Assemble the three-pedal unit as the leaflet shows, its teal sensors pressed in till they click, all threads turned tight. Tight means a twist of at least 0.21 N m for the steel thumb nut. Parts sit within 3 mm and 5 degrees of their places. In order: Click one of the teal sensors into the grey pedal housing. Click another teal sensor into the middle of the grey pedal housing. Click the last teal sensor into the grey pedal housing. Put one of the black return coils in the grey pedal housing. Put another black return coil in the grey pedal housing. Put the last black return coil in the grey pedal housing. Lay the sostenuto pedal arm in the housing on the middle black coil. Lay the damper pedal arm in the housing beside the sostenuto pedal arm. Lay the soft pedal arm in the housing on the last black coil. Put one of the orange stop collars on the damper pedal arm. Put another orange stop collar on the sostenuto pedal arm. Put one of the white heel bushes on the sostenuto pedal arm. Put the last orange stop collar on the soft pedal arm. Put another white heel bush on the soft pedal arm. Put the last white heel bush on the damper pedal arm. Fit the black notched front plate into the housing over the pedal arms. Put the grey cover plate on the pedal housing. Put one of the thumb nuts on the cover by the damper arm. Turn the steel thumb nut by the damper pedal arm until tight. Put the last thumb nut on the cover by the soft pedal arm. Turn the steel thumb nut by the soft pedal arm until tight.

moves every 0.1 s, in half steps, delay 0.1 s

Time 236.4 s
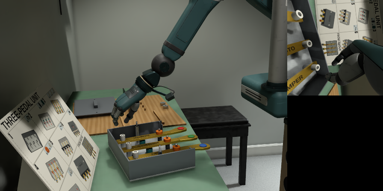C516 R478595504467585540421498439013t515527624i515566625m506544574e572480506

R504490498515486513500
R502494500509492507500
R500498500504496504500
hold
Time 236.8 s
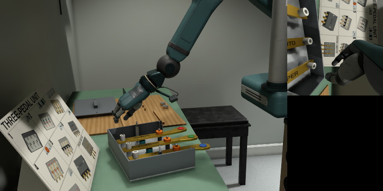C516 R478593503459580543426498433013t515527624i515566625m506544574e573479506

hold
hold
B504500495
B517500483
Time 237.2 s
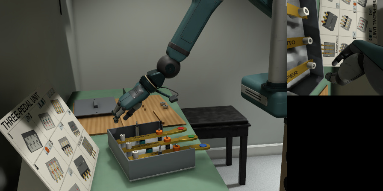C516 R478593504458580544426498433013t515527624i515566625m506544574e572479507

B533499465
R501500510 B543498448
B544497445
B535498456
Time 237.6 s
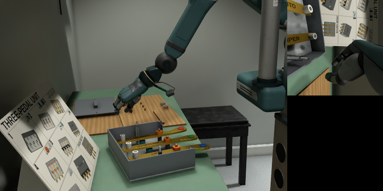C516 R478593530462580547421498439013t515527624i515566625m506544574e572479521

B518498474
hold
R499498492
hold
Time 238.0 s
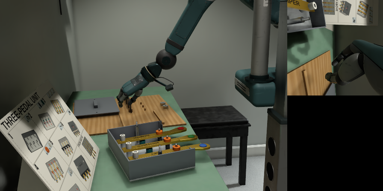C516 R479593546465580549417498444013t515527624i515566625m506544574e573479535

R500500504
hold
hold
hold
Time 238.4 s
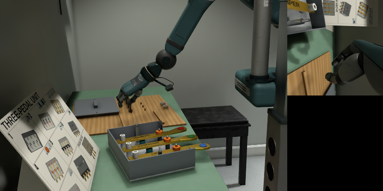C516 R479593546465580549417498444013t515527624i515566625m506544574e573479535

hold
R500500526500504500500 B500500500
R500500554500510500500
R498500586500516500500
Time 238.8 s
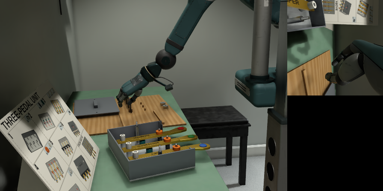C516 R479593549466580550416498446013t515527624i515566625m506544574e573479536

R499500604500518500500
R497500614500520500500
R500500616500520498500
R498498618502520498500
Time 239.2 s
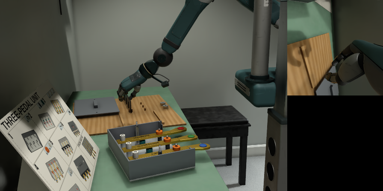C516 R478593570473580554410498457013t515527624i515566625m506544574e573481543

R498498618502518500500
R500498618502518500500
R500500618500518500500
R500500618500518500500
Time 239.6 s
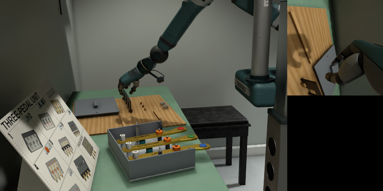C516 R478593593481580557405499469013t515527624i515566625m506544574e572485553

R500500618500518500500
R499500614502516500500
R499500608502514500500
R500500590500512500500
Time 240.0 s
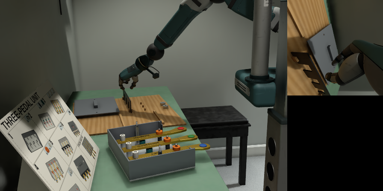C516 R478593617488580559402500481013t515527624i515566625m506544574e571491562

R500498566500508500500
R502498536
hold
hold
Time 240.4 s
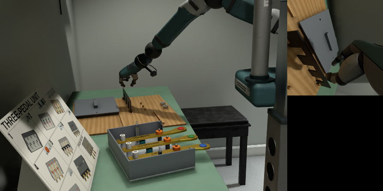C516 R478593628492580560401500486013t515527624i515566625m506544574e571496568

R500498502500500500500
R500500502
hold
R500502500
R494516506
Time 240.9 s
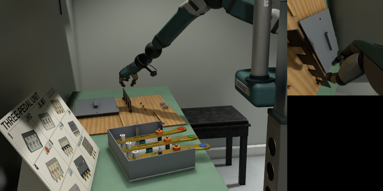C516 R478593628492580560401500486013t515527624i515566625m506544574e571496568

R489534517500502502500
R487548521
R487550521500502500500
R491546513
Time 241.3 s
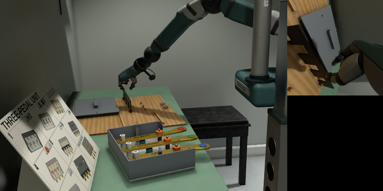C516 R476601631492580560401500487013t515527624i515566625m506544574e568504571

R496540504
R500524500
R500508498
hold
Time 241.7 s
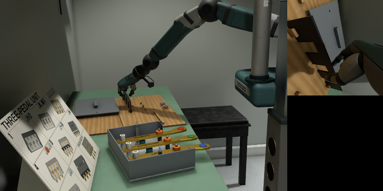C516 R475607633492580560401500487013t515527624i515566625m506544574e566508572

Rt500504500i500495500
hold
Rt500504500i500495500
Rt500504500i500495500
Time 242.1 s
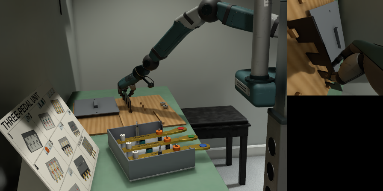C516 R475607633492580560401500487008t515530624i515562625m506544574e566508572

Ri501495500
Rt500503500i501495500
Rt500504500i501494500
Ri500495500
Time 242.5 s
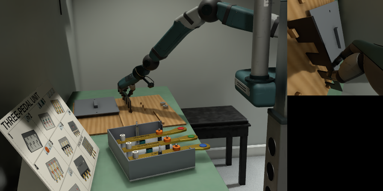C516 R475607632492580560401500487001t515534624i516557626m506544574e566508572

Rt500504500i501495499
Rt500504500i500496499
Rt500502499
Rt500505498i501493498m500500499
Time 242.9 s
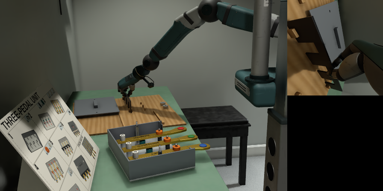C516 R475607632492580560401500487000t515537625i516553626m506544574e566508572

Rt501509497i502489496m500500497
Rt501510497
Ri502490496m500500497
Rt501510497m500500497
Rm500500497
Rm500500497
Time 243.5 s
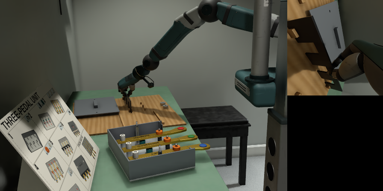C516 R475607632492580560401500487000t515537624i517552625m507544568e566508572

hold
R500496500m500500497
R500482500
R502466502
R511458513500502500500m500501497
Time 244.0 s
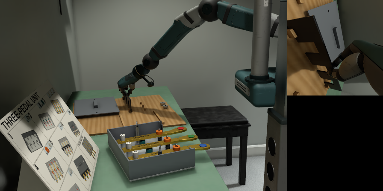C516 R475604633492580560401500487000t516537624i517552625m507544565e567506572

R522458529500506500500
R535454548500510500500
R548450563500512500500
R553448571500514500500
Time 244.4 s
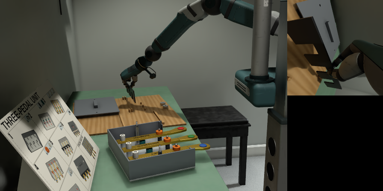C516 R480596639495580560400500492000t515537624i517551625m507545563e570502573

R551452569500514500500
R542462557500510500500
R533470542500508500500
R520484525
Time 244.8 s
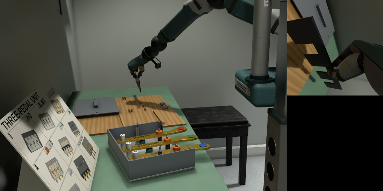C516 R489588652500580560400500500000t515537624i517551625m507545563e576497577

hold
hold
hold
hold
Rt502510497
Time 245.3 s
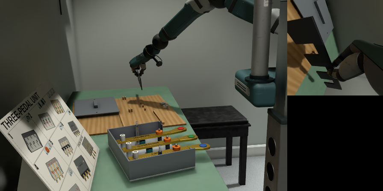C516 R491586654500580560400500501000t515537624i517551625m507545563e577496577

R502498502
hold
hold
hold
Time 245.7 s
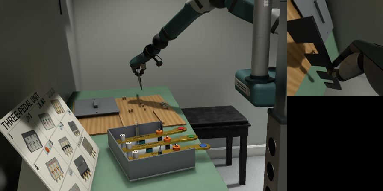C516 R491586654501580560400500501000t516538624i517551625m507545563e578496577

hold
B494500503
B484500507
B472500513
B462499518
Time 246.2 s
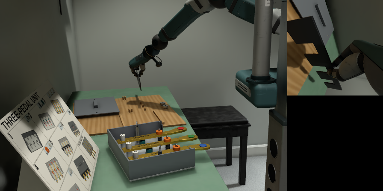C516 R488586646500580560400500500000t516538624i517551625m507545563e576496571

B452499524
R500500498 B443499527
R500498496 B437498529
B432498533
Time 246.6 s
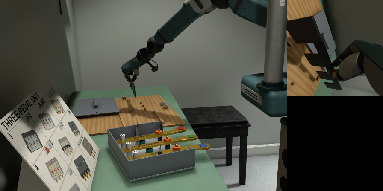C516 R479586612495580560400500492000t516538624i517551625m507545563e573496544

B429498533
B428498532
B430498533
B434498532
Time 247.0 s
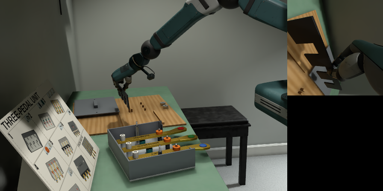C516 R473586574490580559401500484000t516538624i517552625m507545563e572496518

B440498529
B447499525
B456499520
B466499516
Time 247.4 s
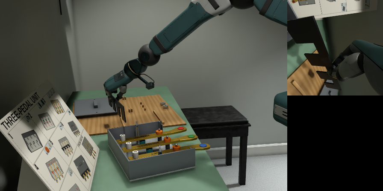C516 R469586537485580559403500476000t516538624i517552625m507545563e572496488

R500500502 B477499511
Rt503510497i501491497 B489500504
hold
R500502504
